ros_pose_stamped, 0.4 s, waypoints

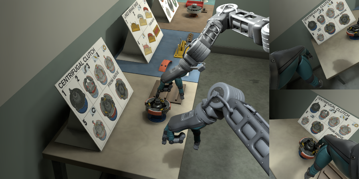R 437 -245 83, 2 10 -99, 100 -2 2, 65, tips 15 -8 124, 15 101 125, 6 43 74, -10 41 66. L 469 118 159, 0 0 -100, -95 30 0, 56, tips 15 2 124, 15 -95 126, 6 -44 74, -10 -40 66. Base. Camera 656 793 802, -6 -84 -55, -100 7 1
right_pose: {position: {x: 0.4372, y: -0.2447, z: 0.0830}, orientation: {x: -0.713, y: -0.700, z: -0.044, w: 0.030}}
right_gripper: {position: 0.0649}
right_thumb: {thumb_x: 0.0150, thumb_y: -0.0078, thumb_z: 0.1242}
right_index: {index_x: 0.0153, index_y: 0.1011, index_z: 0.1249}
right_middle: {middle_x: 0.0064, middle_y: 0.0432, middle_z: 0.0739}
right_ring: {ring_x: -0.0097, ring_y: 0.0406, ring_z: 0.0659}
left_pose: {position: {x: 0.4688, y: 0.1176, z: 0.1593}, orientation: {x: -0.592, y: 0.806, z: 0.002, w: 0.001}}
left_gripper: {position: 0.0559}
left_thumb: {thumb_x: 0.0153, thumb_y: 0.0017, thumb_z: 0.1240}
left_index: {index_x: 0.0149, index_y: -0.0950, index_z: 0.1256}
left_middle: {middle_x: 0.0062, middle_y: -0.0435, middle_z: 0.0744}
left_ring: {ring_x: -0.0098, ring_y: -0.0402, ring_z: 0.0661}
base: {forward: 0.0000, left: 0.0000, turn_left: 0.000}

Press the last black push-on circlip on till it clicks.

right_pose: {position: {x: 0.4379, y: -0.2458, z: 0.0705}, orientation: {x: -0.701, y: -0.712, z: -0.024, w: 0.042}}
right_gripper: {position: 0.0654}
right_thumb: {thumb_x: 0.0149, thumb_y: -0.0080, thumb_z: 0.1249}
right_ring: {ring_x: -0.0096, ring_y: 0.0406, ring_z: 0.0660}
left_pose: {position: {x: 0.4690, y: 0.1176, z: 0.1594}, orientation: {x: -0.592, y: 0.806, z: 0.002, w: 0.001}}
left_middle: {middle_x: 0.0063, middle_y: -0.0435, middle_z: 0.0745}
left_ring: {ring_x: -0.0098, ring_y: -0.0402, ring_z: 0.0658}
base: {forward: 0.0001, left: 0.0000, turn_left: 0.000}
